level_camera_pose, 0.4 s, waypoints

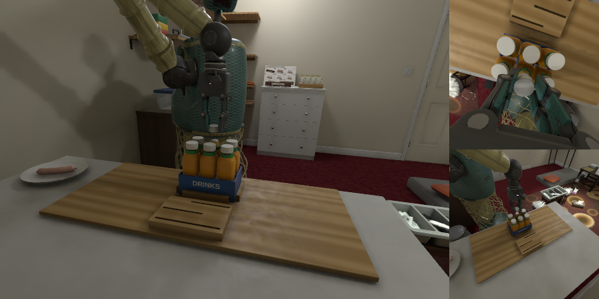R -26 150 684, 0 100 0, -97 0 23, 32. Camera 373, 1 32 95, 100 -3 0
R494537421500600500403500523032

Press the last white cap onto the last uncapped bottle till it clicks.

R494539421500600500403500523001
